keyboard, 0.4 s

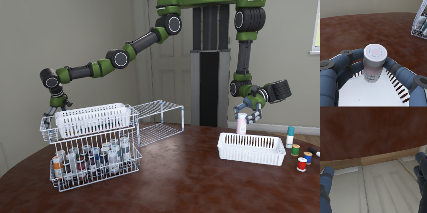R -538 377 1074, -21 97 -14, -31 -20 -93, 126, tips 0 -75 146, 12 74 147, -12 74 147. L 326 319 880, -63 39 -67, -73 -1 69, 27, tips 0 22 145, 12 -22 147, -12 -21 147. Camera 1234, -1 28 96, 100 4 0

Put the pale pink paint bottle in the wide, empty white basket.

L> d22 f8 w4 i1 q3 x15
